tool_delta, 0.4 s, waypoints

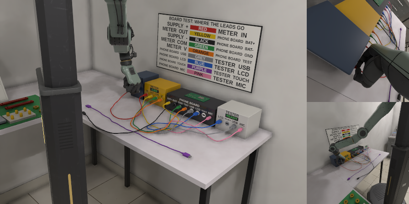R -119 604 1621, -28 93 23, 68 36 -64, 0, tips 21 44 129, 25 62 131, 8 54 76, -13 51 68. Base. Camera 643, 1 38 93, 100 -3 0

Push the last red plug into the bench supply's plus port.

R514498498500501500501t502508496i501493496m500500501r500500500 B500500500
